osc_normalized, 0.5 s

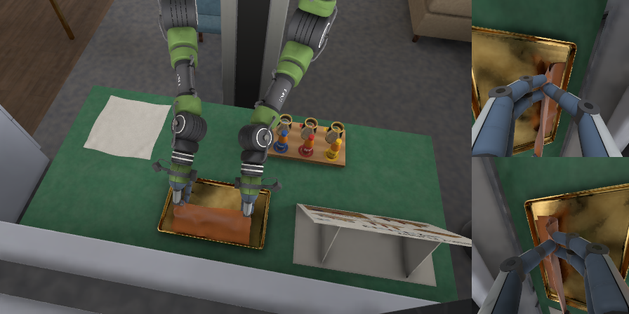R 653 -98 92, 36 -2 -93, -93 4 -36, 0, tips 0 -1 144, 12 11 146, -12 11 146. L 652 101 91, 35 2 -94, 93 5 35, 0, tips 0 -1 143, 12 -13 146, -12 -13 145. Base. Camera 980 108 979, -50 -7 -86, -18 98 2

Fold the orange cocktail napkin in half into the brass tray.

[-0.299, 0.000, -0.289, -0.008, -0.091, -0.001, 1.00, 0.000, 0.000, 0.000, 0.000, 0.000, 0.000, 0.000, 0.000, 0.000, -0.296, -0.002, -0.290, 0.002, -0.100, 0.001, 1.00, 0.000, 0.000, 0.000, 0.000, 0.000, 0.000, 0.000, 0.000, 0.000, 0.000, 0.000, 0.000]
